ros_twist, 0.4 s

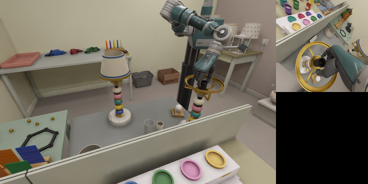R 628 -133 349, -9 13 -99, 57 -80 -16, 30, tips 15 16 124, 15 78 126, 7 44 74, -10 40 66, -22 39 59. Base. Camera 1248 -399 659, -85 -8 -52, -9 100 -1

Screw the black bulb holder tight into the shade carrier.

twist: {linear: {x: -0.001, y: 0.002, z: 0.002}, angular: {x: 0.00, y: 0.01, z: 2.08}}
gripper: {position: 0.030}
thumb: {thumb_x: 0.000, thumb_y: 0.000, thumb_z: 0.000}
index: {index_x: 0.000, index_y: 0.000, index_z: 0.000}
middle: {middle_x: 0.000, middle_y: 0.000, middle_z: 0.000}
ring: {ring_x: 0.000, ring_y: 0.000, ring_z: 0.000}
little: {little_x: 0.000, little_y: 0.000, little_z: 0.000}
cmd_vel: {linear: {x: 0.000, y: 0.000}, angular: {z: 0.000}}
